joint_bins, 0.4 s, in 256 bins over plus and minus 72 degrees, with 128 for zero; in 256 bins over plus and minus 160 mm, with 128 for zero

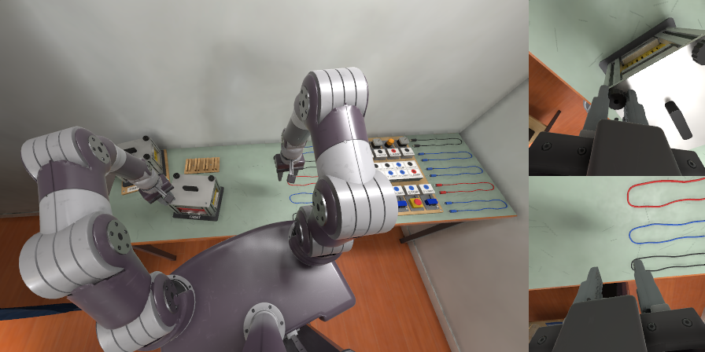R joints 15 -2 59 102 1 21 -1, 328 -259 205, 0 1 -100, -25 -97 -1, 44. L joints 2 34 37 88 0 21 17, 445 201 145, 1 0 -100, 33 -94 0, 23. Torso joints 830. Base. Camera 4 -26 889, 45 -19 -87, -39 -92 0

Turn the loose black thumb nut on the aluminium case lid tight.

128 128 128 128 128 128 128 119 128 127 128 128 127 128 89 36 128 128 128 128
